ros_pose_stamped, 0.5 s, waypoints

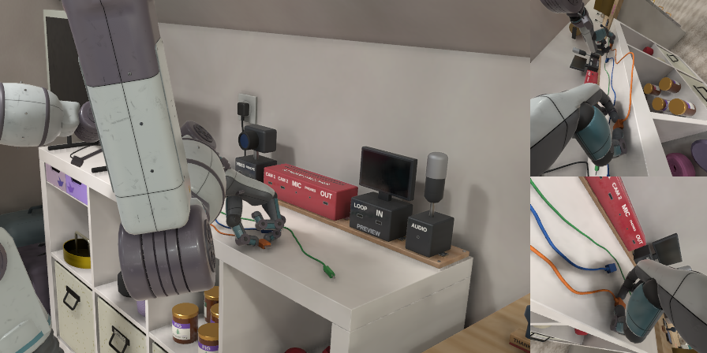R 504 -78 4, -12 -48 -87, 95 -32 5, 4, tips 24 40 132, 28 75 135, 8 54 85. L 572 320 5, 57 4 -82, -15 99 -5, 4, tips 24 -40 132, 28 -75 135, 8 -54 85. Camera -396 -849 493, 73 63 -28, 66 -75 3
right_pose: {position: {x: 0.5045, y: -0.0781, z: 0.0038}, orientation: {x: 0.788, y: 0.559, z: -0.195, w: 0.168}}
right_gripper: {position: 0.0040}
right_thumb: {thumb_x: 0.0242, thumb_y: 0.0398, thumb_z: 0.1324}
right_index: {index_x: 0.0276, index_y: 0.0745, index_z: 0.1346}
right_middle: {middle_x: 0.0085, middle_y: 0.0540, middle_z: 0.0849}
left_pose: {position: {x: 0.5724, y: 0.3204, z: 0.0048}, orientation: {x: -0.078, y: 0.951, z: -0.002, w: 0.301}}
left_gripper: {position: 0.0037}
left_thumb: {thumb_x: 0.0244, thumb_y: -0.0404, thumb_z: 0.1322}
left_index: {index_x: 0.0278, index_y: -0.0751, index_z: 0.1346}
left_middle: {middle_x: 0.0084, middle_y: -0.0539, middle_z: 0.0854}

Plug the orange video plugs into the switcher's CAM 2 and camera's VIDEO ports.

right_pose: {position: {x: 0.5058, y: -0.0777, z: 0.0121}, orientation: {x: 0.787, y: 0.560, z: -0.198, w: 0.168}}
right_gripper: {position: 0.0000}
right_thumb: {thumb_x: 0.0259, thumb_y: 0.0542, thumb_z: 0.1261}
right_index: {index_x: 0.0298, index_y: 0.0600, index_z: 0.1273}
right_middle: {middle_x: 0.0085, middle_y: 0.0541, middle_z: 0.0803}
left_pose: {position: {x: 0.5722, y: 0.3205, z: 0.0085}, orientation: {x: -0.077, y: 0.951, z: -0.001, w: 0.300}}
left_gripper: {position: 0.0000}
left_thumb: {thumb_x: 0.0262, thumb_y: -0.0541, thumb_z: 0.1260}
left_index: {index_x: 0.0298, index_y: -0.0602, index_z: 0.1274}
left_middle: {middle_x: 0.0084, middle_y: -0.0540, middle_z: 0.0795}
